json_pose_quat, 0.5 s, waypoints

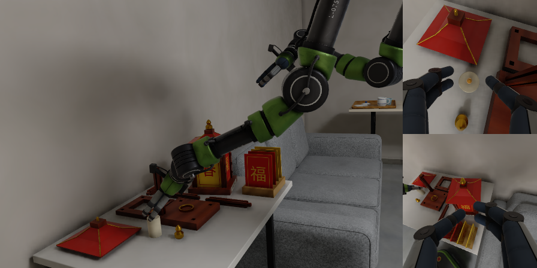R 599 -47 1217, 54 54 -64, 71 -71 0, 13, tips 0 -16 145, 12 14 146, -12 14 146. L 558 520 884, 51 39 -77, 60 -80 0, 52, tips 0 35 145, 12 -34 147, -12 -34 146. Base. Camera -312 1000 1299, 77 -61 -19, -63 -77 -8
{"right": {"position": [0.599, -0.047, 1.217], "rotation": [0.161, -0.838, -0.347, -0.390], "gripper": 0.013, "thumb": [0.000, -0.016, 0.145], "index": [0.012, 0.014, 0.146], "middle": [-0.012, 0.014, 0.146]}, "left": {"position": [0.558, 0.520, 0.884], "rotation": [0.110, -0.891, -0.299, -0.323], "gripper": 0.052, "thumb": [0.000, 0.035, 0.145], "index": [0.012, -0.034, 0.147], "middle": [-0.012, -0.034, 0.146]}, "base": [0.000, 0.000, 0.000]}

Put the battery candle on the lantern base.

{"right": {"position": [0.600, -0.047, 1.216], "index": [0.012, 0.015, 0.147], "middle": [-0.012, 0.015, 0.147]}, "left": {"position": [0.558, 0.520, 0.842], "rotation": [0.115, -0.884, -0.318, -0.323], "gripper": 0.050, "thumb": [0.000, 0.034, 0.145], "middle": [-0.012, -0.033, 0.147]}}
